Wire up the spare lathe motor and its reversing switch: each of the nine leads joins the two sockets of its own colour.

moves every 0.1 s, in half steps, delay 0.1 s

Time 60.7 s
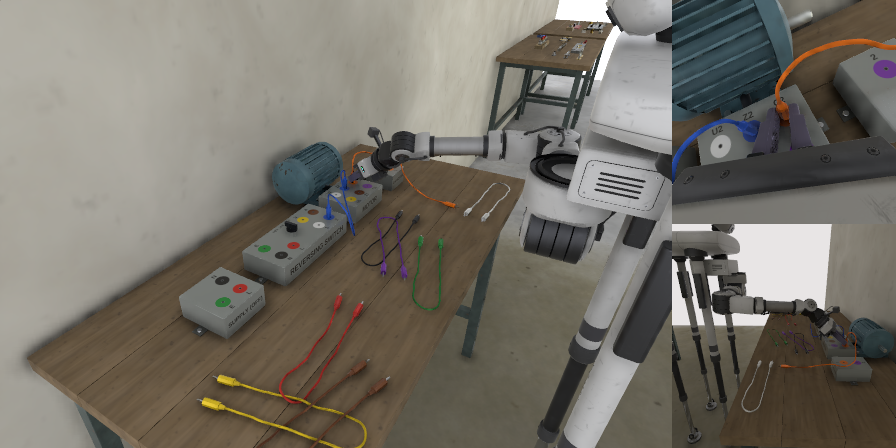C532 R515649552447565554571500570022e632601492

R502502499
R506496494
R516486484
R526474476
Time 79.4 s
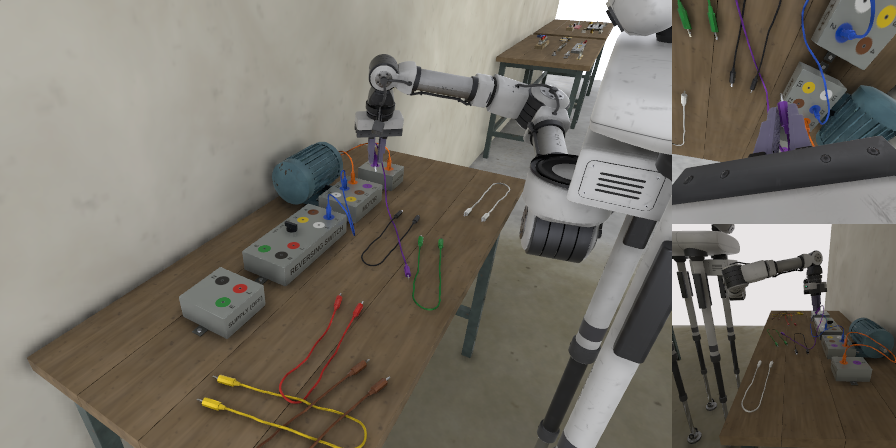C532 R528618516497598522401500488012e618577493

R494500592540492505500
R494522588539492508500
R494544579539490508500
R496562562539492508500
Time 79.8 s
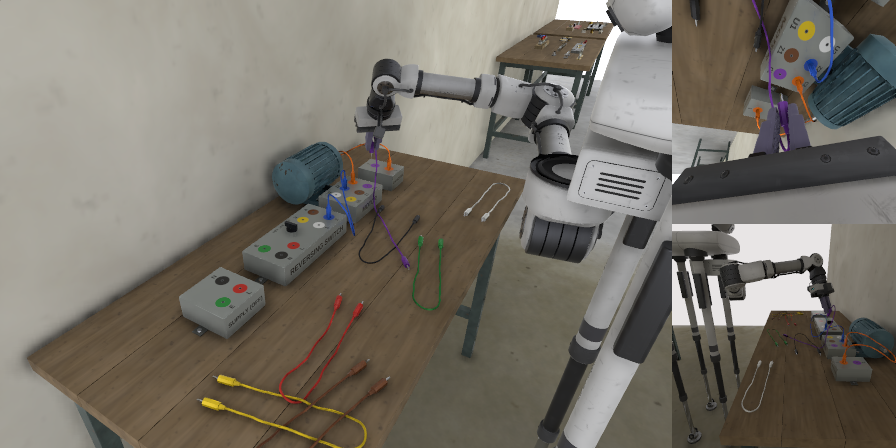C532 R526618536491588547402500482012e620577492

R497572543534492508500
R498576524524494507500
R498574513515496506500
R498564505
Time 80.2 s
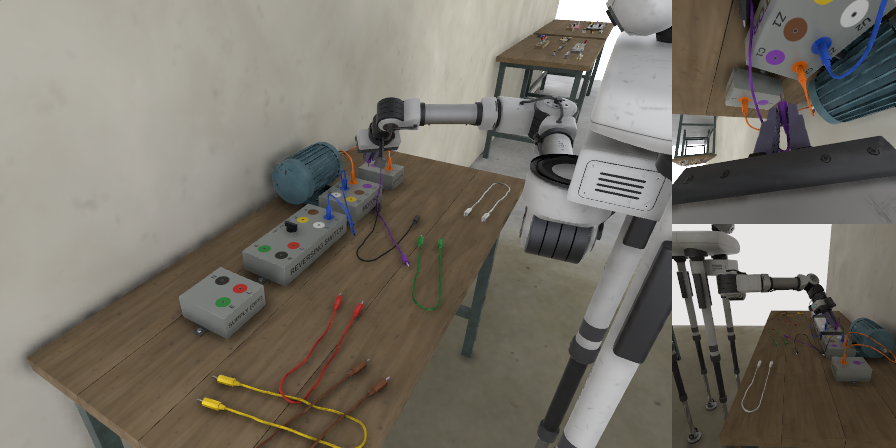C532 R526632546484574566403500476012e625585492

R499554503
R500532500500500500500
hold
R500500500
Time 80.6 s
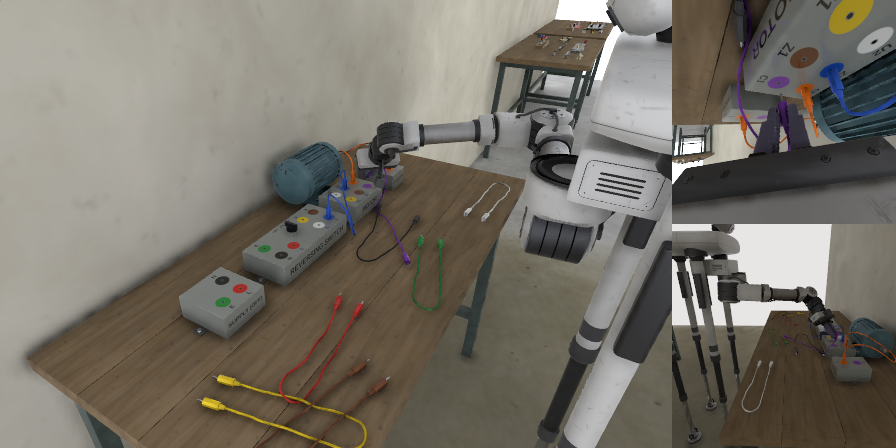C532 R526643547482572567403499475012e625591493

hold
R500500500
R501504497
R503510496
R502514499503500501500
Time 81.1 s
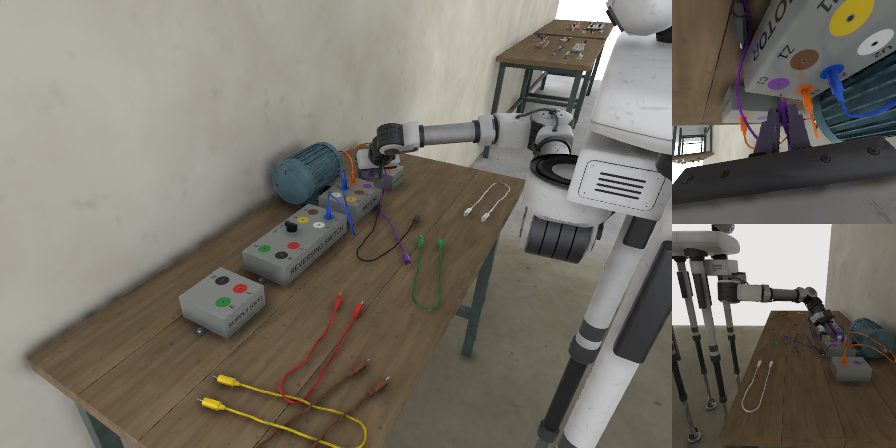C532 R526643546482572567403499475012e625591493

R500514500
R499514498500500500500
R499512498
R500514500
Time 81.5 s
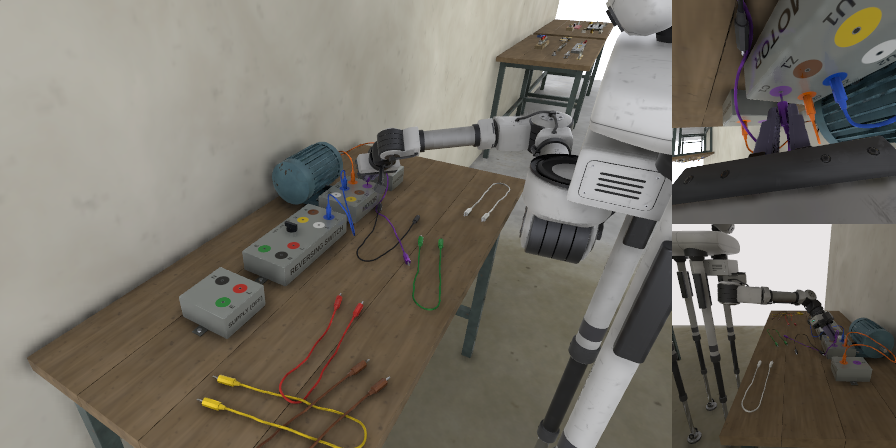C532 R526646546482571568403500475012e626592493

R500518500e501520502
R500524500e501520502
R501528502
R501530502
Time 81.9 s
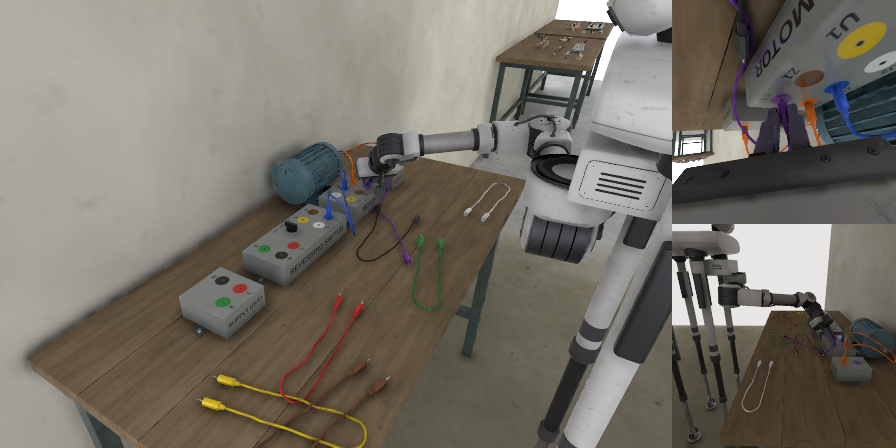C532 R526649546482571568403499475012e626595494

R501532502
R501532502
R501530502
R501522502
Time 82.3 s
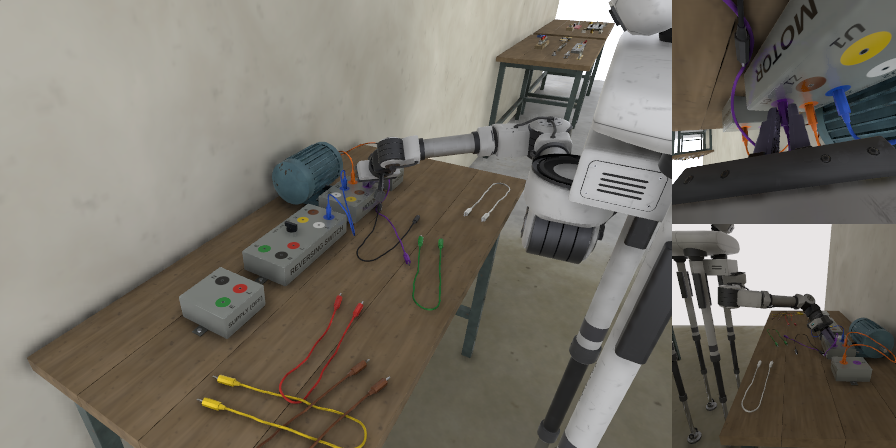C532 R526650546481569570403499475012e626596494

R501512502
R501502502
R501496502
hold
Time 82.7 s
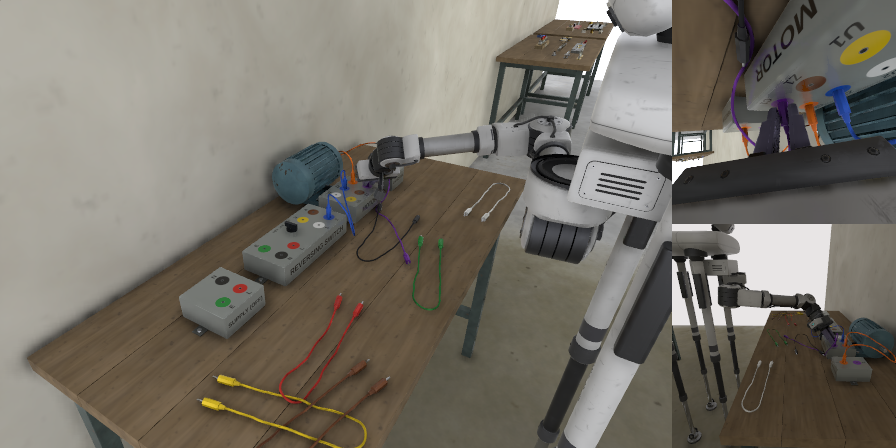C532 R526650546482570569403499475012e626595494

R500496500
hold
hold
R500496500500500500512
hold
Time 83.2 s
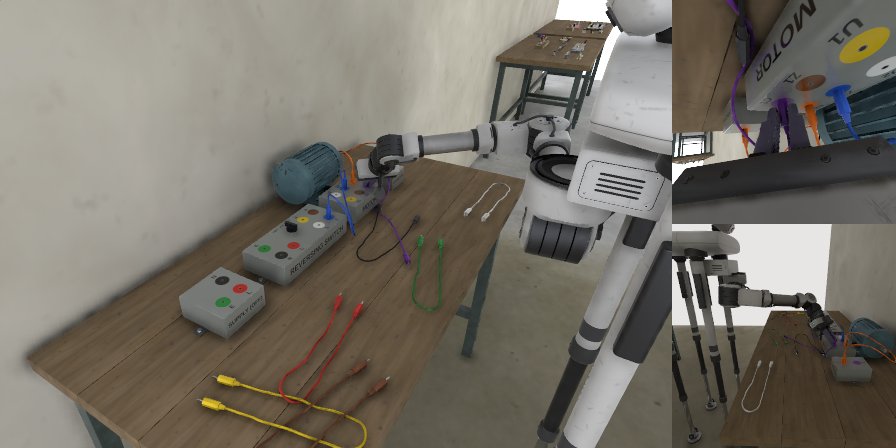C532 R526650546482571568403499475012e625594494

hold
hold
R502494492
R506482478
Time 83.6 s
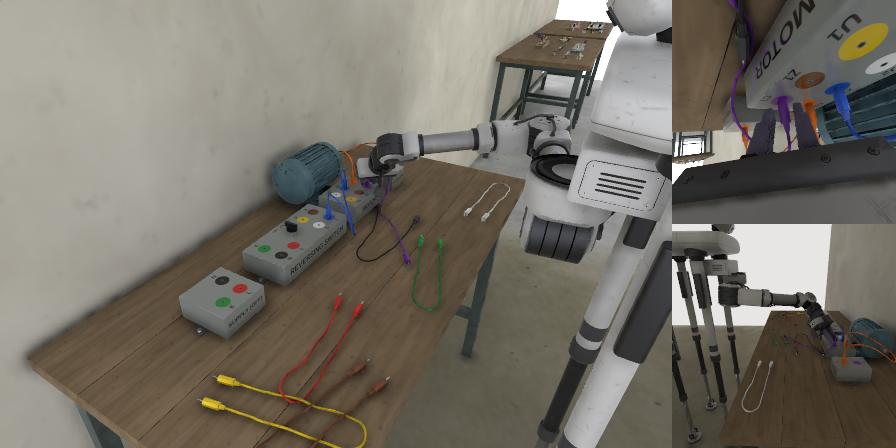C532 R526649546482571568403499475024e625594494

R509472467
R510468465497500499500
R512470464489500497500
R512472459476502495500
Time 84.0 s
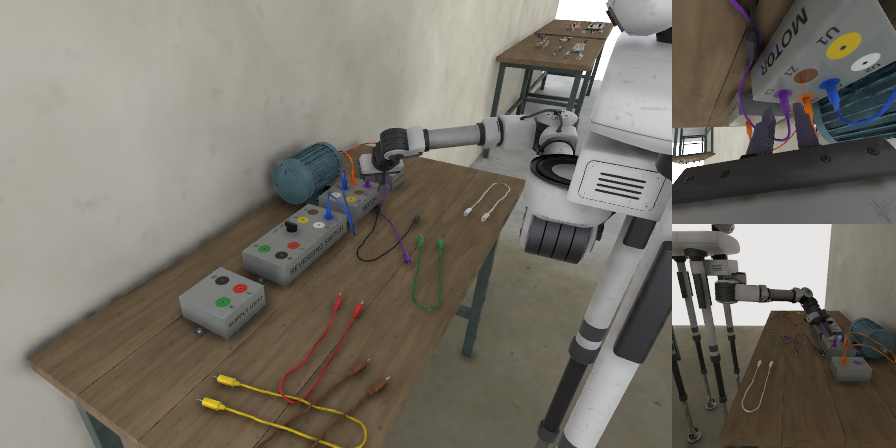C532 R528643539482572567403499475024e628591493

R512476452468502492500
R512480448463502491500
R514484444462502489506e496492500
R516488443460502490500e494498501
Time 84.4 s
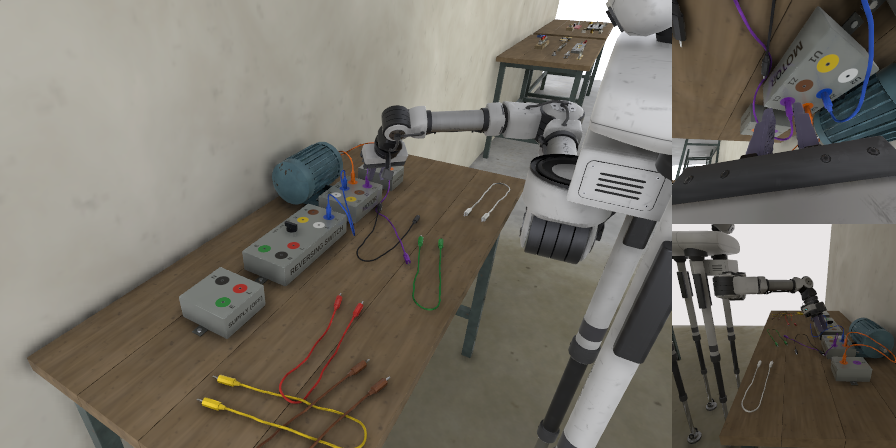C532 R530638529488586549403499477024e628585491

R515494441461504492500
R515498441461504492500
R515502441461502492500
R518504442461502492500
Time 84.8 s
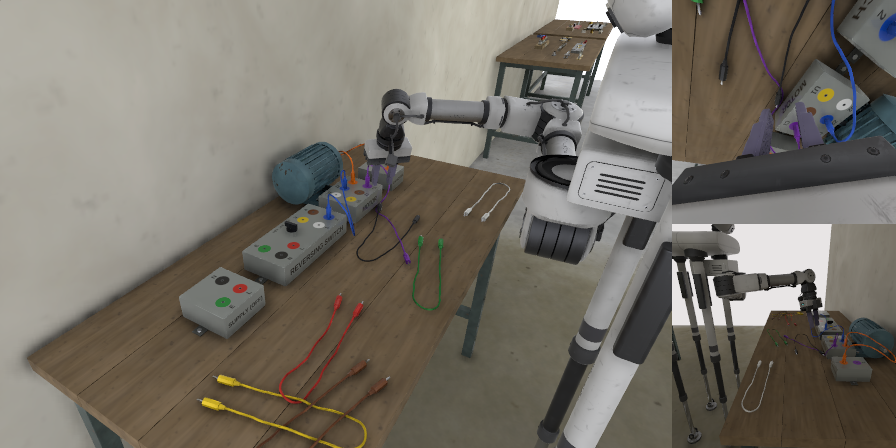C532 R534637517494597524402499480030e627585492

R518506442461502492500
R516508443461504492500
R516510443461504492500
R515512441461502492500
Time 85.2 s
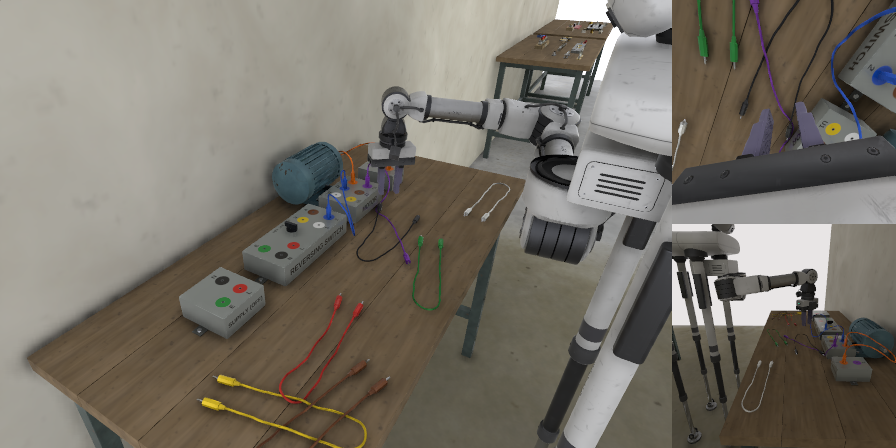C532 R537638505500600496402499482030e627588492

R516514443459502493500
R516516443459502493500
R516518443462502494500e506506499
R515520446462504494500e508504498
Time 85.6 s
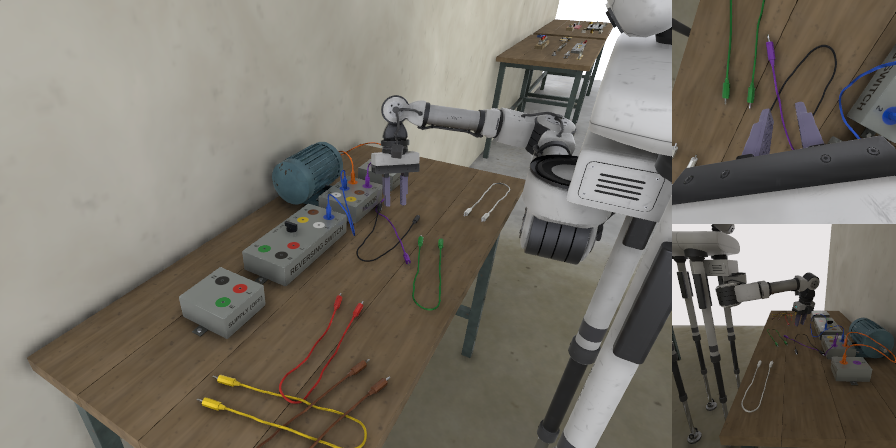C532 R541641493505595468401500483030e626594493

R516522447460504495500e504520500
R515526448460504495500e505546502
R515528448460502495500e505554502
R513532449460502495500e506554499
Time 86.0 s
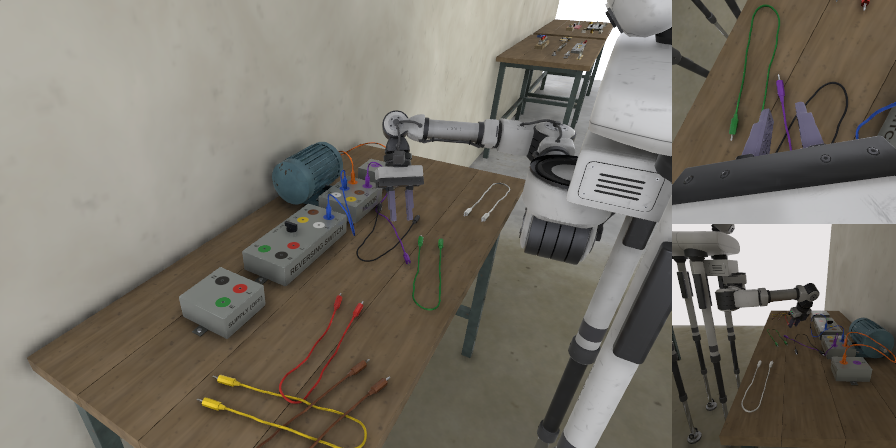C532 R544646482507582443401500487030e628598493

R512538456462502494500
R511542462463502495500
R508542473469502497500
R505540484478502498500
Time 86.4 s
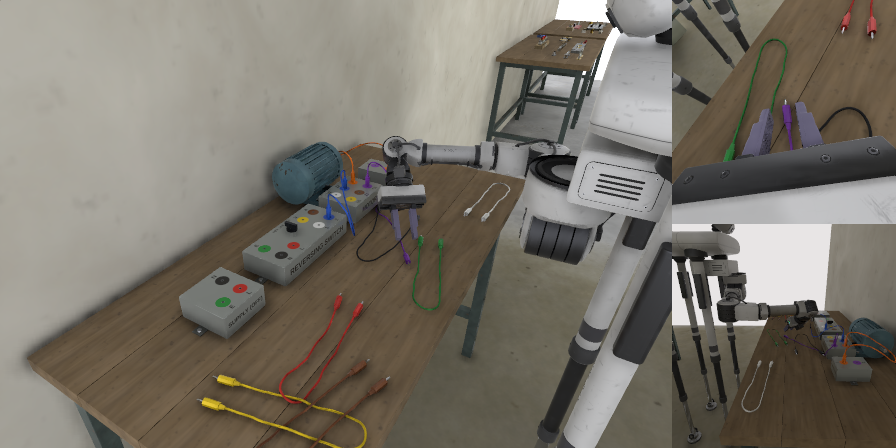C532 R547654473509563423401500488030e628610493

R502528492490502499500
hold
R500502500500500500500
R500500500
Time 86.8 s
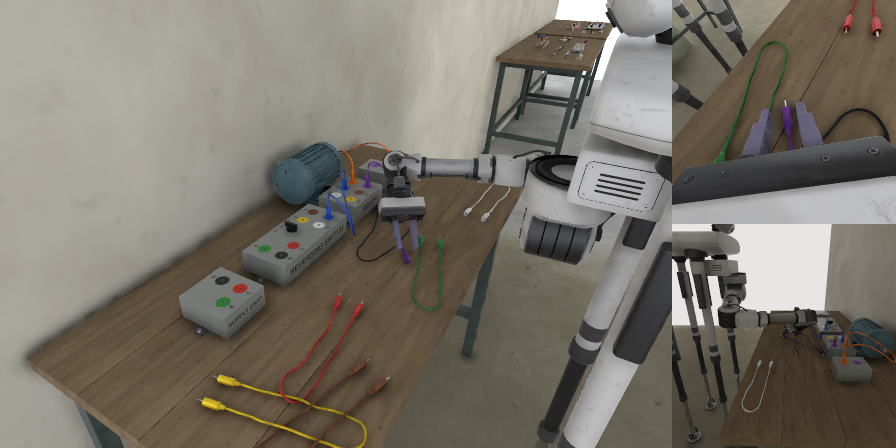C532 R547658471509558419401500489030e628616492

hold
R501506497500502500491
R501514493499504498500
R501522490
R501524493500502500500
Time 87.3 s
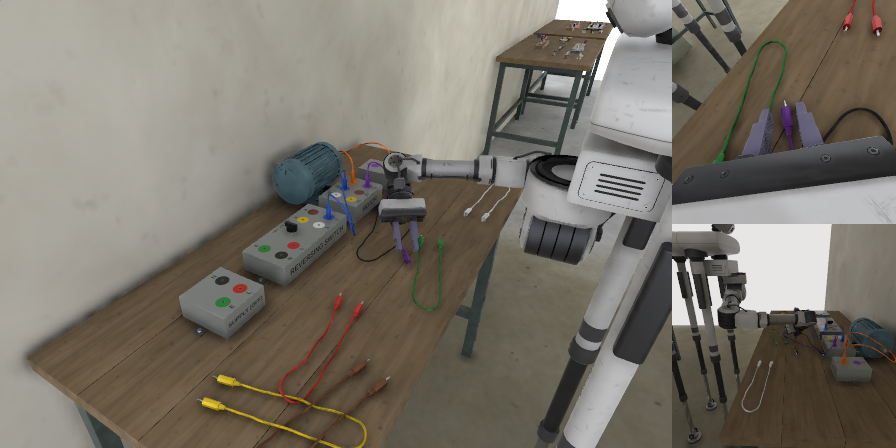C532 R547660470508557418400500490030e629617492

R500522496
R500514500
R500508500
hold
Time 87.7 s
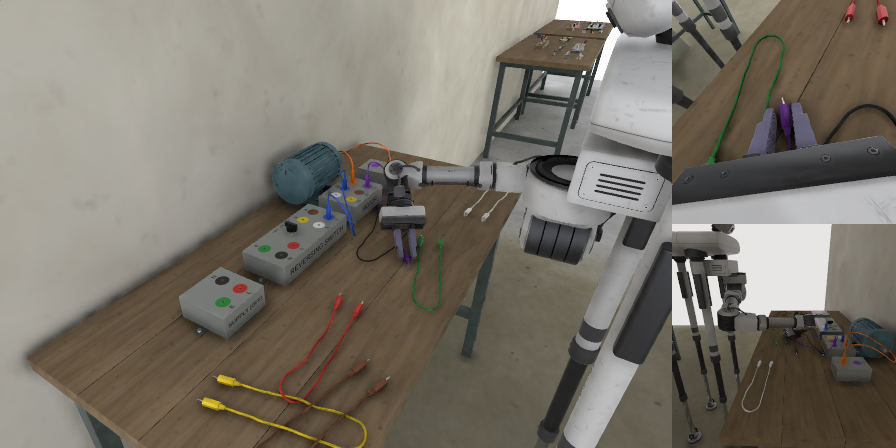C532 R547664469507557418400500491021e629620491

R500500500
R500500500500500500479
hold
hold
hold
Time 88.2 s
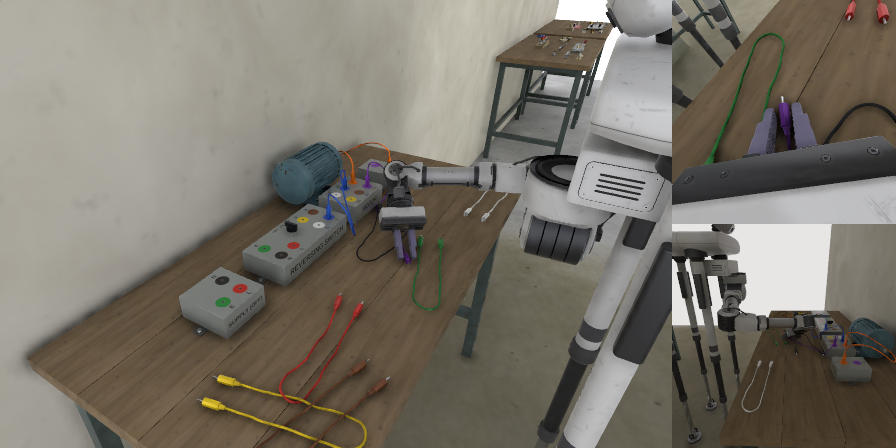C532 R547664469507557418400500491021e629620491

hold
hold
R501496502
R503476505
R508454514504500500500
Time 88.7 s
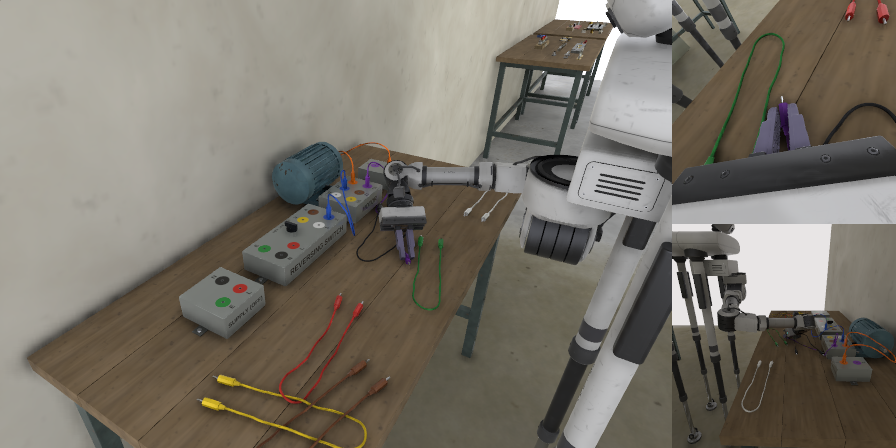C532 R547664469507557418400500491012e629620491

R521442534514504501500
R534444557522506502500e533442493
R546456578528506501500e540416489
R550470589532506500500e538408486
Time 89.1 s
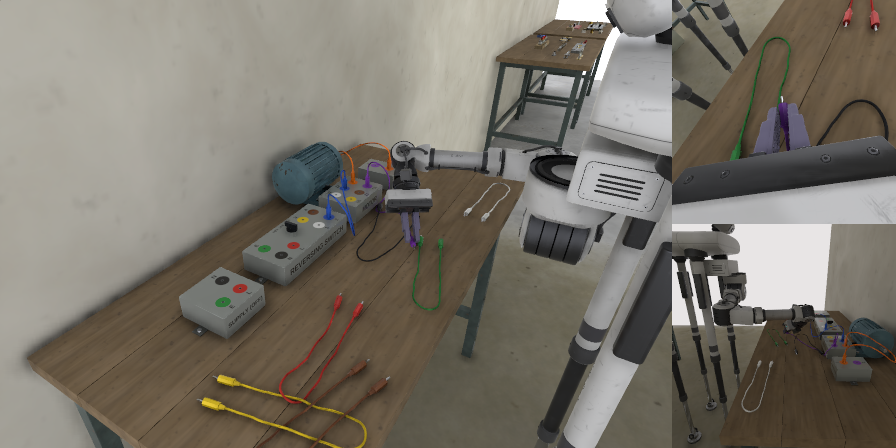C532 R551654476505564424400500494012e634611490

R553474594532508500500e536428482
R549468596532508500500e530442481
R547464597532506500500
R546462595534506499500
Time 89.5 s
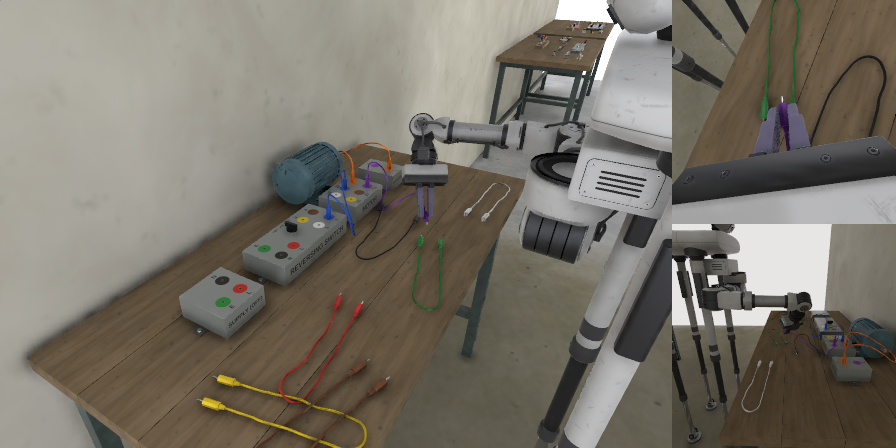C532 R562647496501580440400500499012e641596487

R545456594534508499500
R544454595534508499500
R540452597533508498500
R536454597533508498500
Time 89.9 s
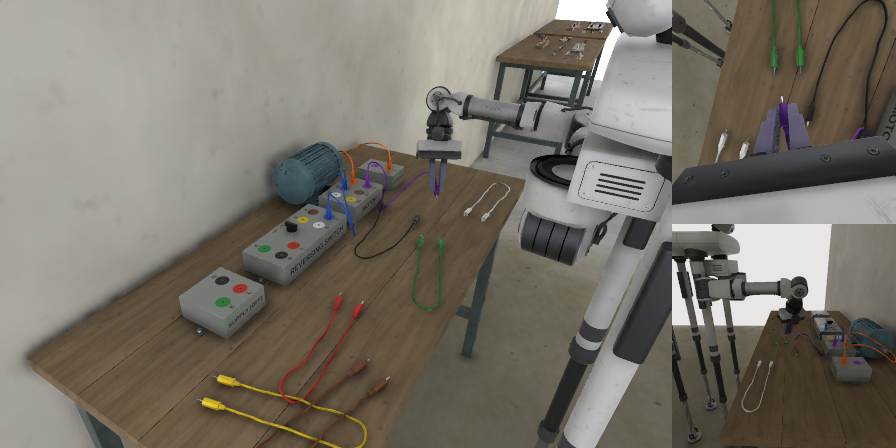C532 R571638516498592461400500504012e644587484

R526452600535508497500e489460497
R514450602535506497500e478458501
R490452602535506497500
R470458597534508495500
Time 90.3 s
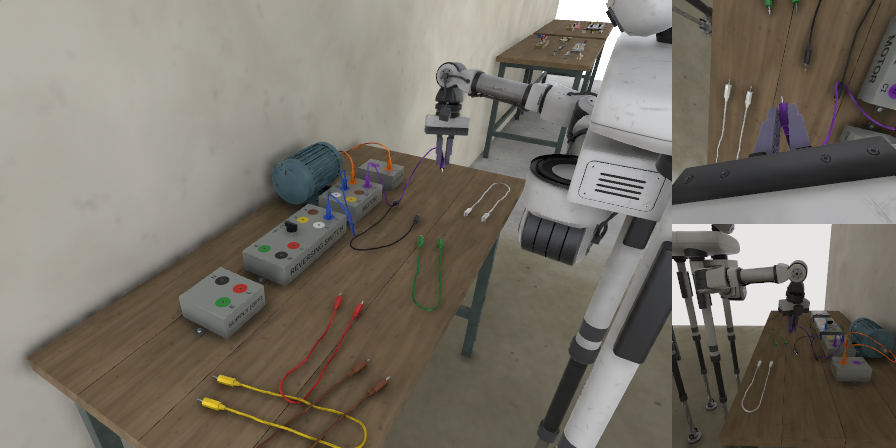C532 R577628537499599484400500510012e642579483

R445464590534508495500e437482526
R427472582534508495500e429490528
R414478576534508495500
R411484575534508495500
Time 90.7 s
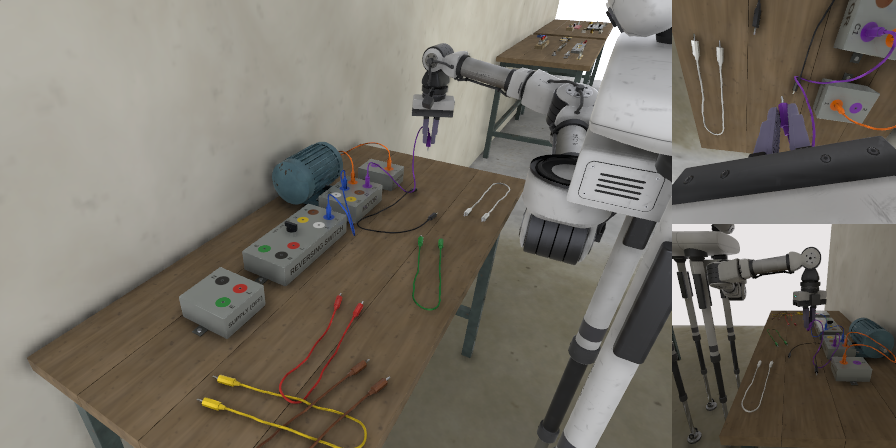C532 R567620556502600507401501515012e630575488

R411490575534508495500
R411498575534508495500
R412514572533506493500
R418534566533506493500
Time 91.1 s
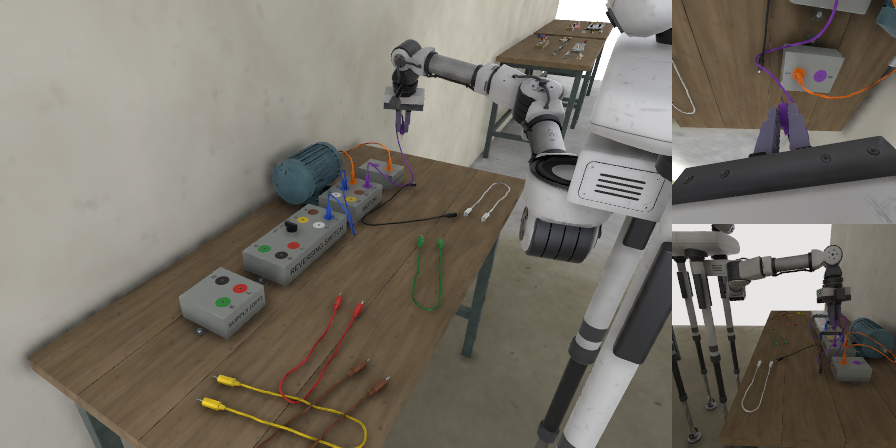C532 R550617571507595530402501521012e611574493

R433560553533508493500
R452580538531508494500
R469588522522504495500
R482584512514502497500
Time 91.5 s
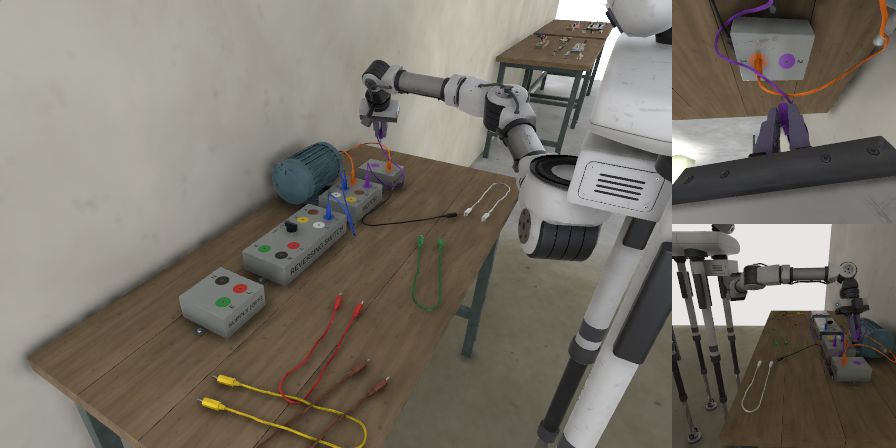C532 R536627583514586550403501526012e598579495

R491572505
R496558500
R499532498
R499512498
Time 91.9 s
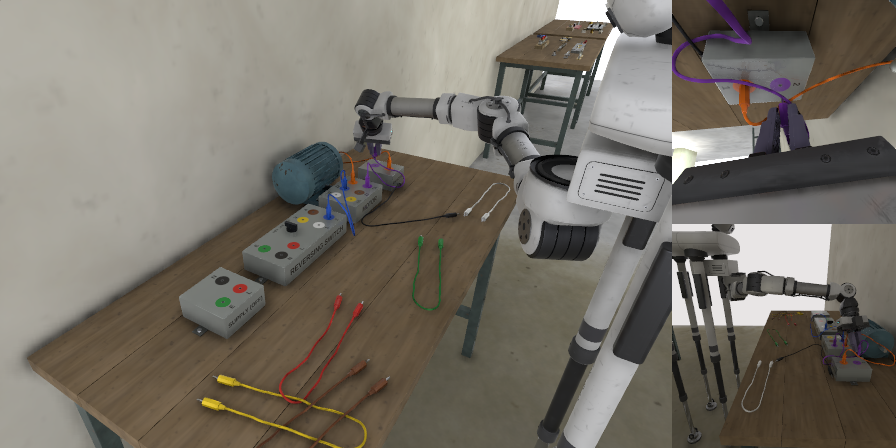C532 R534642585516582555404500527012e596585497

R500502500
hold
hold
hold
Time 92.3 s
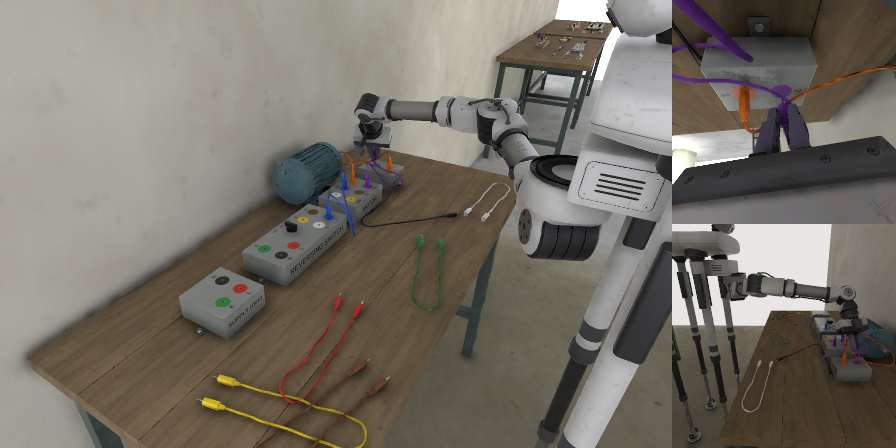C532 R534644584516582555404500527012e596586497

hold
hold
hold
hold
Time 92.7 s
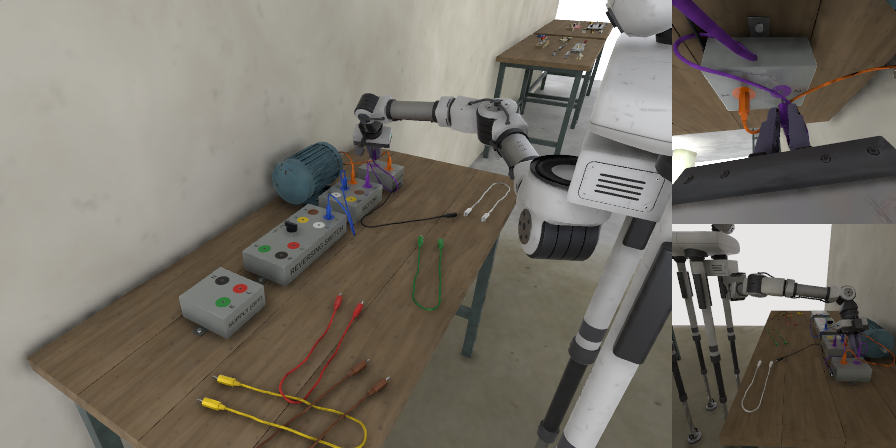C532 R534644584516582555404500527012e596586497

hold
hold
hold
R497498495
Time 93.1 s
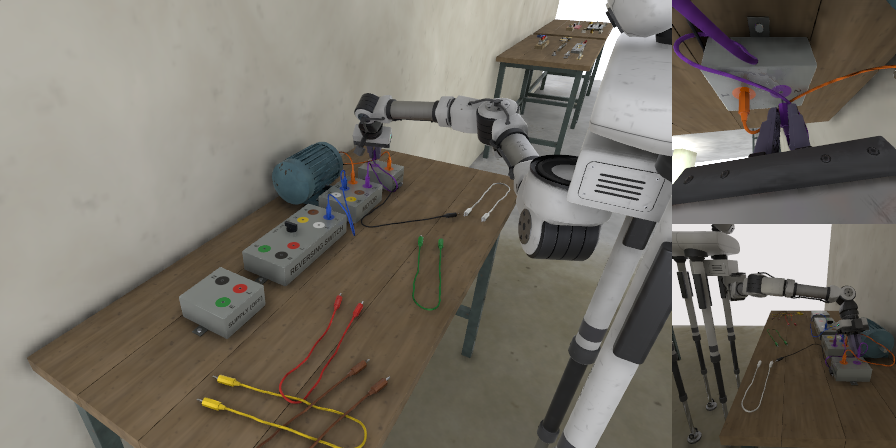C532 R534644584516582555404500527012e596586497

R494498490501500502500
R493498488
R494500490
R497504495
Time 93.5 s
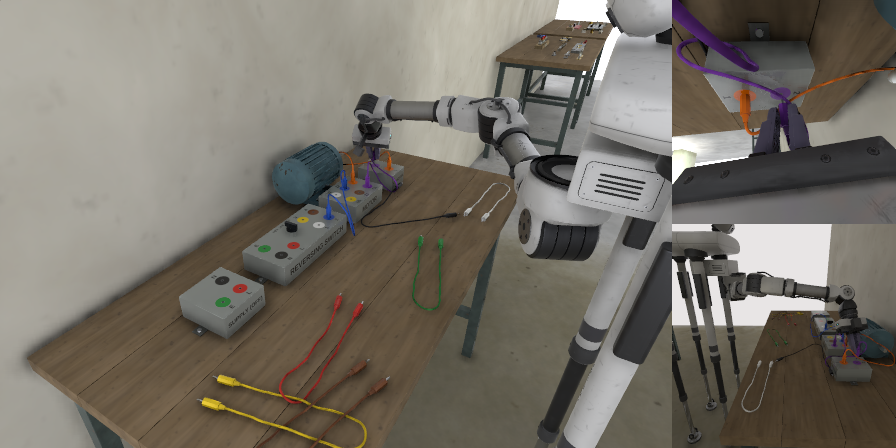C532 R533643583515582555404499527012e597585497

R501508502
R505508509
R507506512
R507504512
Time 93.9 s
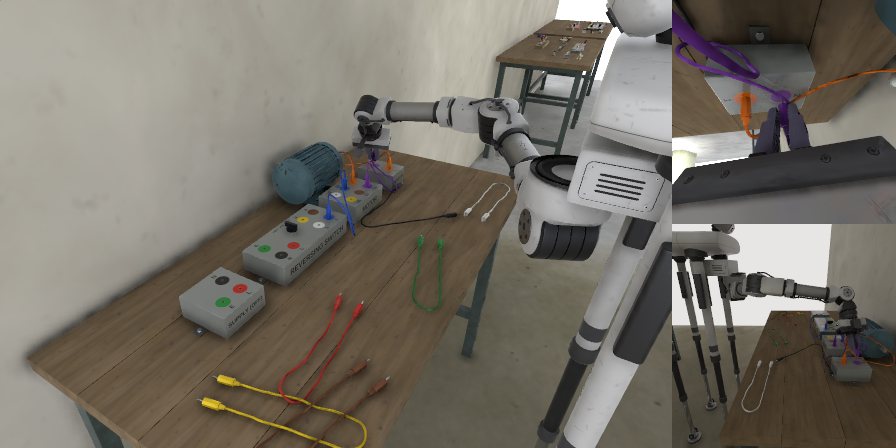C532 R533645583515582555404499527012e597586497

R506504510
R504502507
hold
hold
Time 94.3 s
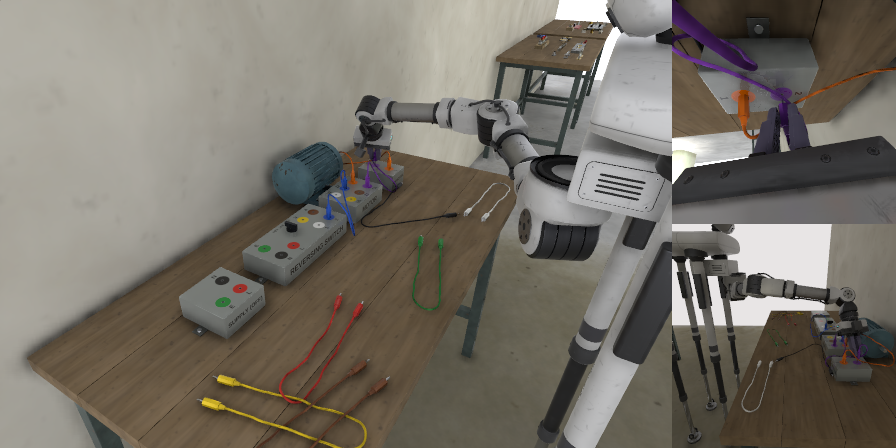C532 R534645585515582555404499527012e597587497

hold
R500500500502500499500
hold
R500502500503500501500
R500504500
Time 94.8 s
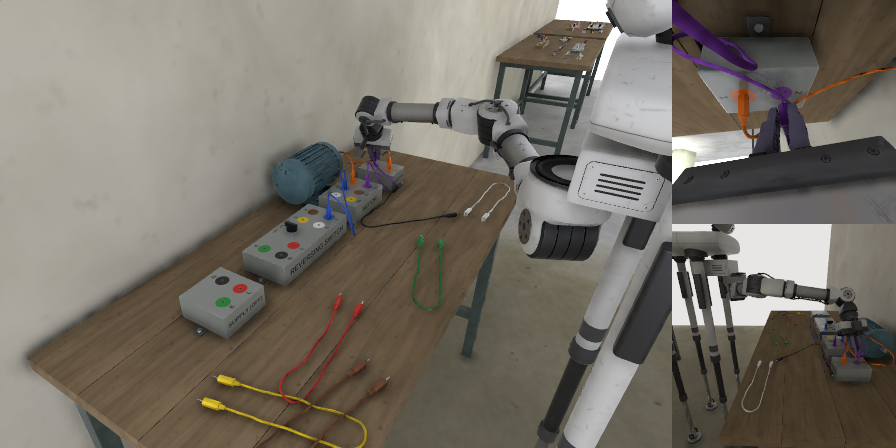C532 R534645585515582556404500527012e597587497

R500508500
R500512500
R500516500
R500518500
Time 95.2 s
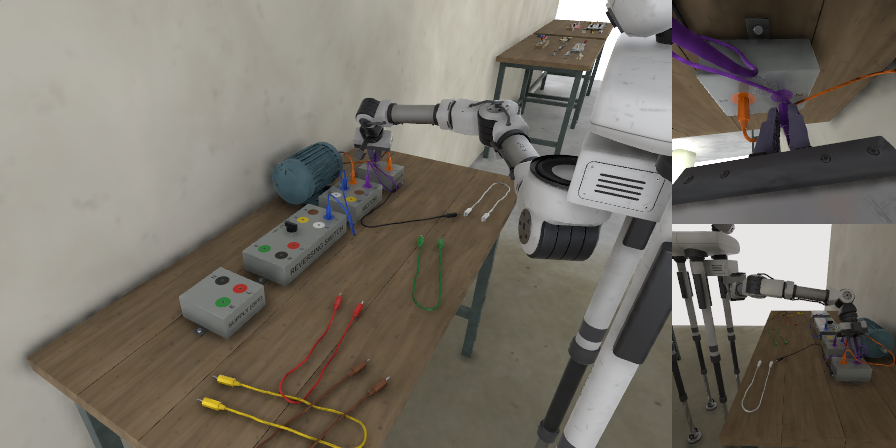C532 R534647585515581556404499527012e597587497

R500524500
R501530502
R501534502
R499540503
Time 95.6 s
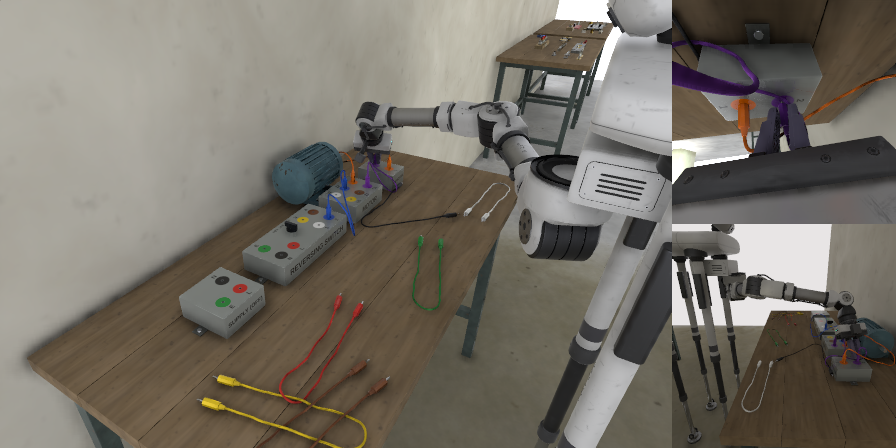C532 R534649585515580557404499527012e597588497

hold
hold
R501522502
R501512502
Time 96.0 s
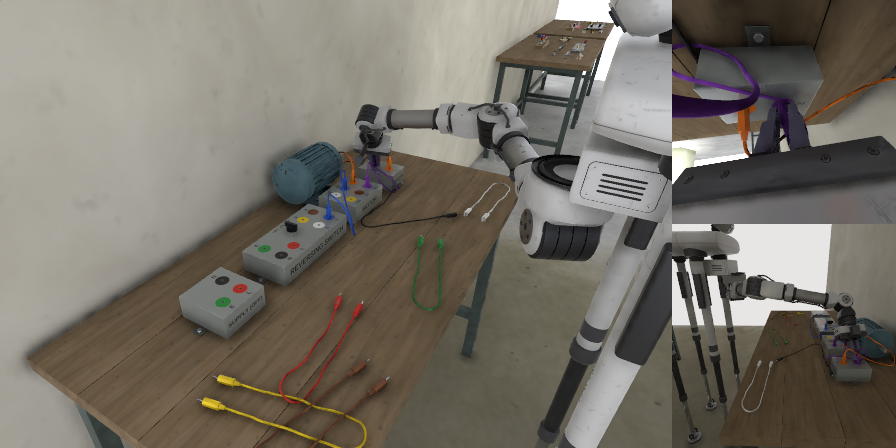C532 R534650585515580558404499527012e597589498

R501504502
R501498502
R500496500
hold
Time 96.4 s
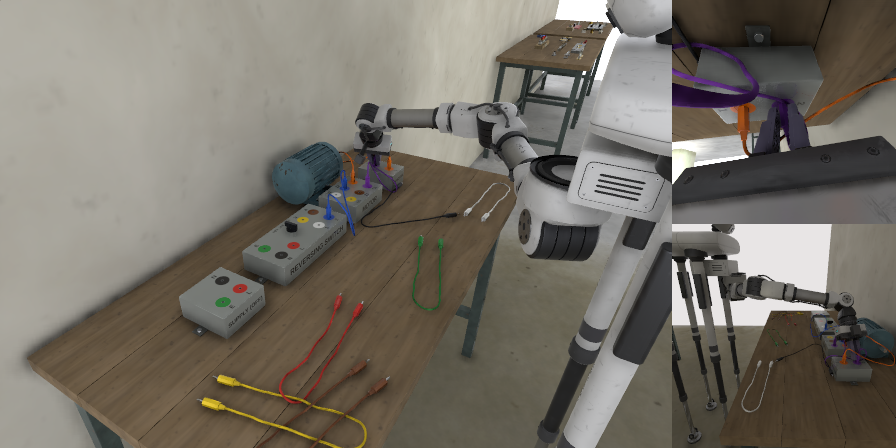C532 R534650585515581557404499527012e597589497

hold
R500496500500500500512
hold
hold
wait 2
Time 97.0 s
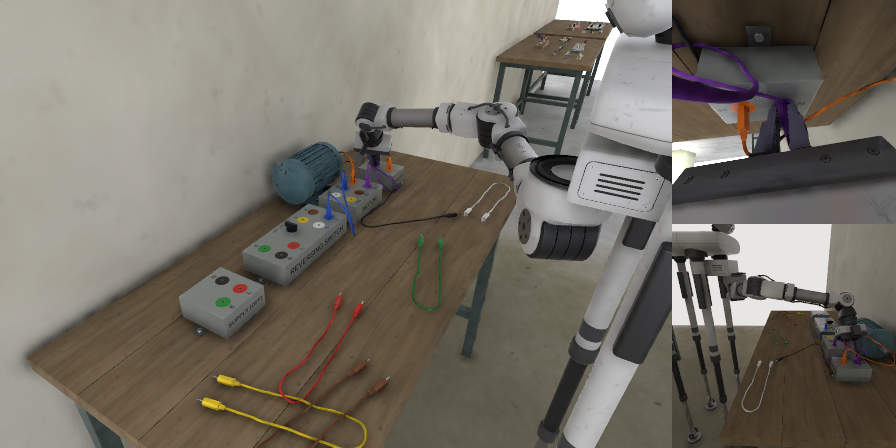C532 R534649585515581556404499527014e597588497

hold
R499496494
R497482486
R495466475500502500500
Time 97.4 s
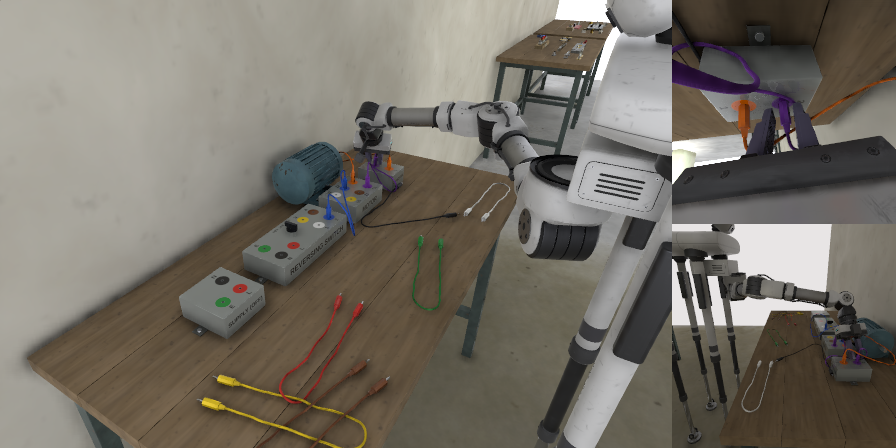C532 R534648584515581556404499527024e597588497

R498458467
R506458458500510500500e519472494
R517460449497518499500e519474494
R530468440496526500500
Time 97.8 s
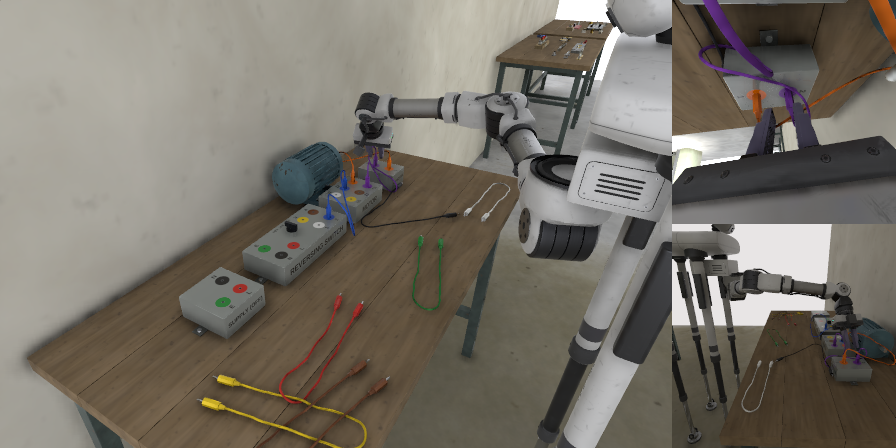C532 R535640577518581556405499531024e600582496

R548478430496532500500
R561486425497538502506
R567496424497538502500
R571506426497538502500
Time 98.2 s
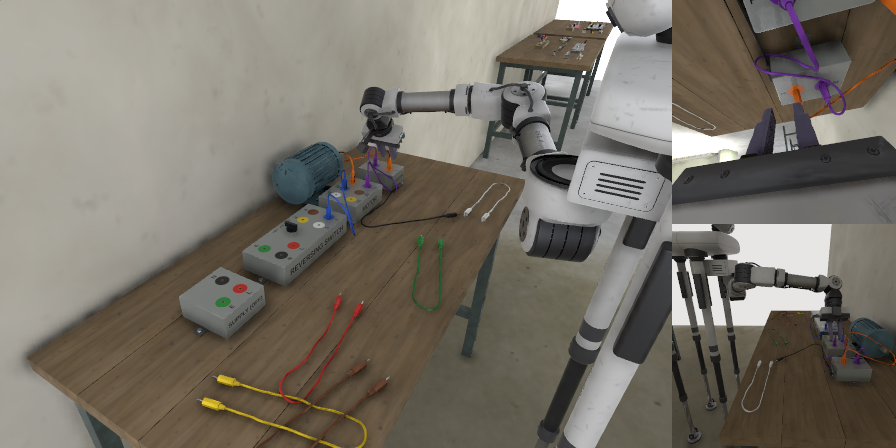C532 R545635562529583548415499553024e607576494

R572514428496538500500
R573520430496538500500
R572524432497538502500
R572528432497538502500
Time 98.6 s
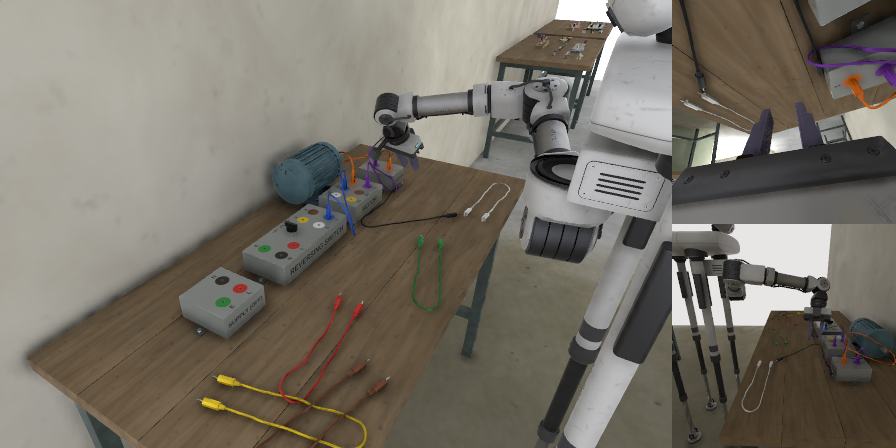C532 R560639547539584538432499573030e618573491

R572534432495538503500
R570540436497538502500
R567546440497538504500
R559550446497536504500e549528489
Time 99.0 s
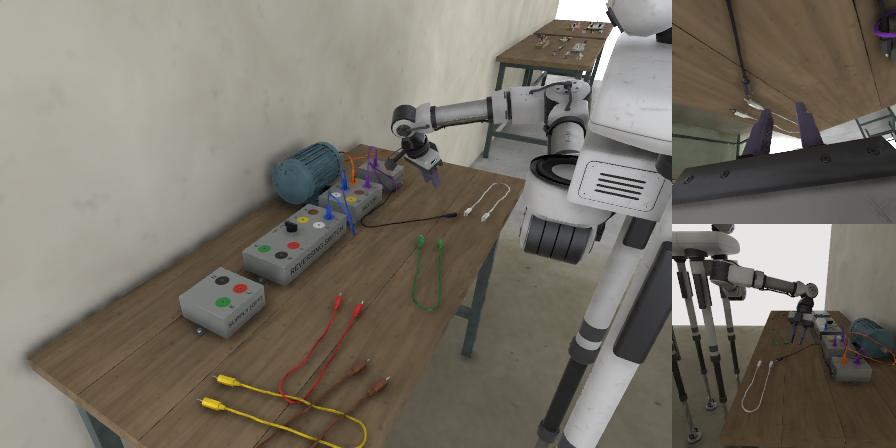C532 R576647532546586523456499590030e631574487

R551554456497532502500e537530493
R535552469498524501500e524530498
R520546482498516501500e510522501
R509532491e504516503
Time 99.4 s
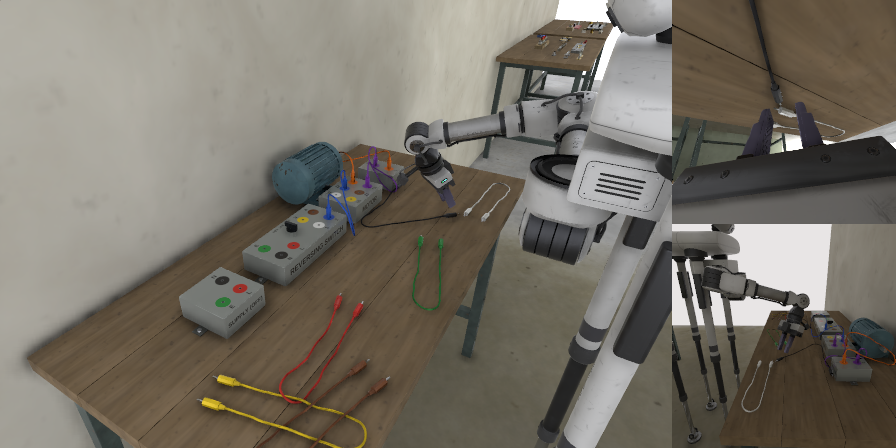C532 R584656525548586514472500596030e636579486

Re501510502
R500504500500500500500
R498500501
hold
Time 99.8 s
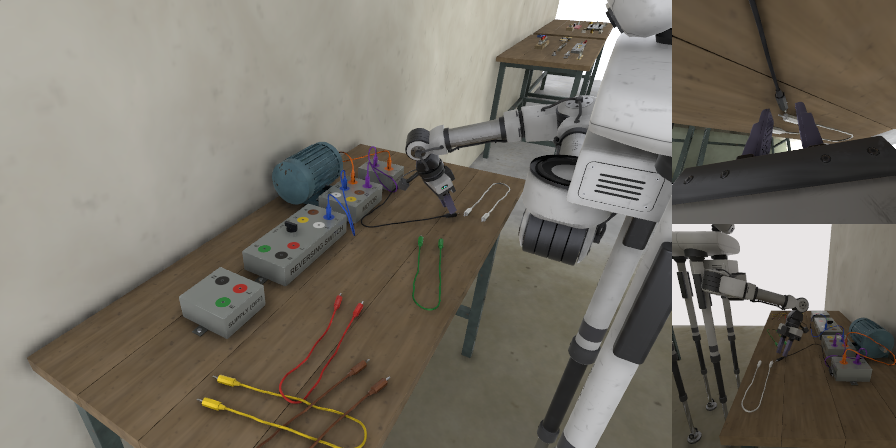C532 R584659525549587513475500597030e637582487

R503504501500502500491
R512516500501504502500
R513524499501504502500
R507526501
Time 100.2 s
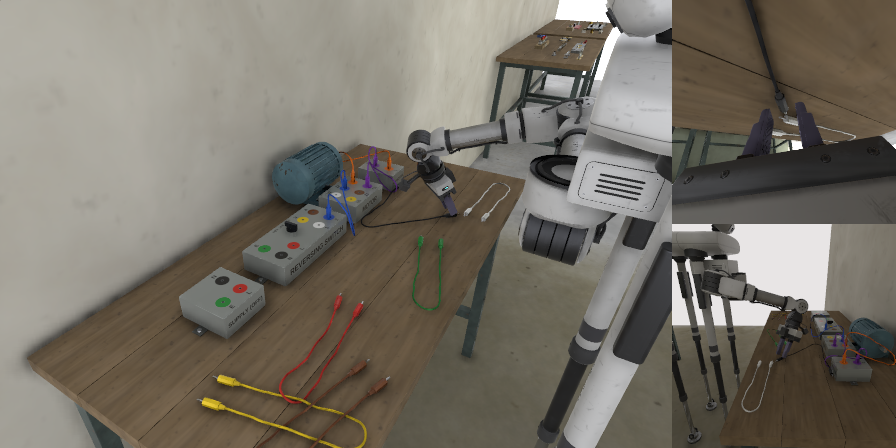C532 R586661525548587512476500597023e638582487

R503522501
R500514500
R500506500
hold
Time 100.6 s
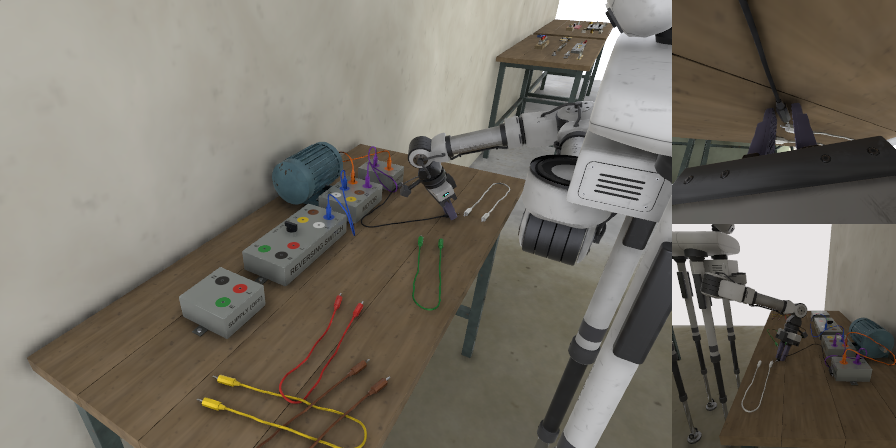C532 R586665525548587512477500597021e638585487

hold
R500500500500500500479
hold
hold
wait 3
